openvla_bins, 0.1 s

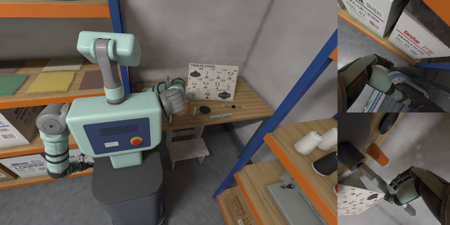R -14 -217 1280, 97 -11 21, -23 -71 66, 15, tips 12 24 104, 17 50 105, 3 52 105. L -532 397 1195, 84 16 52, 54 -33 -78, 81, tips 13 10 103, 18 -89 104, 3 -89 105. Base. Camera 1657, 6 -71 -70

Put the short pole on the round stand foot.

128 131 130 128 128 128 1 128 128 128 128 128 128 128 128 128 128 128 128 128 128 128 255 128 128 128 128 128 128 128 128 128 128 128 128
